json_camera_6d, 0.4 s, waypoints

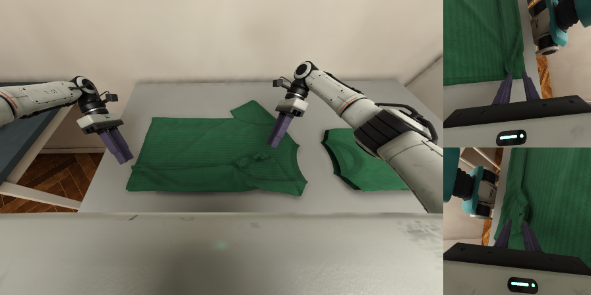R 193 -17 564, -36 90 25, -2 -28 96, 30. L -351 40 542, 39 89 26, 1 27 -96, 30. Base. Head 0 58. Camera 1351, 0 -53 -85
{"right": {"position": [0.193, -0.017, 0.564], "rotation": [-0.931, -0.344, -0.119, -0.021, -0.278, 0.960], "gripper": 0.030}, "left": {"position": [-0.351, 0.040, 0.542], "rotation": [0.921, -0.377, -0.097, 0.011, 0.273, -0.962], "gripper": 0.030}, "base": [0.000, 0.000, 0.000], "head": [0.000, 1.014]}

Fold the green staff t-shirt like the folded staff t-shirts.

{"right": {"position": [0.193, -0.025, 0.565], "rotation": [-0.931, -0.351, -0.100, 0.022, -0.327, 0.945], "gripper": 0.040}, "left": {"position": [-0.351, 0.032, 0.541], "rotation": [0.936, -0.321, -0.144, -0.030, 0.338, -0.941], "gripper": 0.040}, "base": [0.000, 0.000, 0.000], "head": [0.000, 1.013]}
